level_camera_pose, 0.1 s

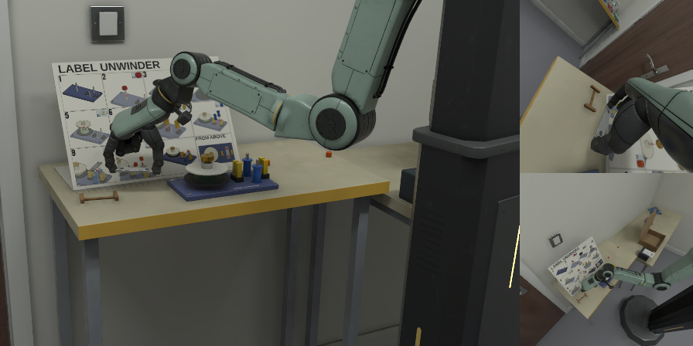R -258 454 1421, -3 96 29, -100 -1 -7, 48, tips 20 10 149, 19 103 150, 8 53 77, -13 50 69. Base. Camera 1372, 1 31 95, 100 -4 0
R436613605497596529400499493048t500500500i500500500m500500500r500500500 B500500500

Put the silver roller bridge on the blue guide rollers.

R447608611505596529402499518033t502533495i504467496m500501499r500500499
